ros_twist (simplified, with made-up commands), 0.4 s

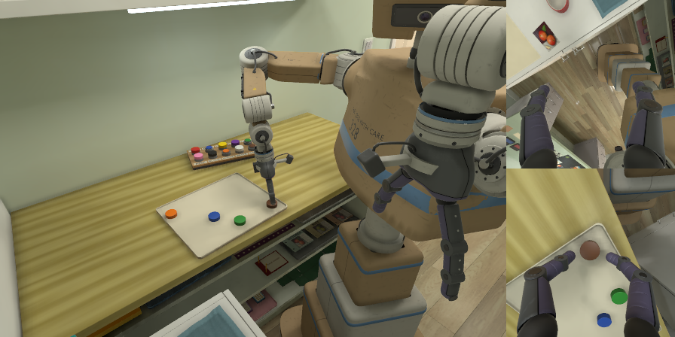R 280 -212 49, -14 1 -99, 10 100 0, 48, tips 0 -32 146, 0 32 147. L 225 342 370, 0 0 -100, 0 -100 0, 126, tips 0 75 146, 0 -74 147. Base. Camera 465 595 661, -13 -84 -52, -98 17 -3

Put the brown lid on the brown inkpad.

right_twist: {linear: {x: -0.002, y: -0.005, z: -0.003}, angular: {x: 0.00, y: 0.00, z: 0.00}}
right_gripper: {position: 0.048}
right_thumb: {thumb_x: 0.000, thumb_y: 0.000, thumb_z: 0.000}
right_index: {index_x: 0.000, index_y: 0.000, index_z: 0.000}
left_twist: {linear: {x: 0.000, y: 0.000, z: 0.000}, angular: {x: 0.00, y: 0.00, z: 0.00}}
left_gripper: {position: 0.126}
left_thumb: {thumb_x: 0.000, thumb_y: 0.000, thumb_z: 0.000}
left_index: {index_x: 0.000, index_y: 0.000, index_z: 0.000}
cmd_vel: {linear: {x: 0.000, y: 0.000}, angular: {z: 0.000}}
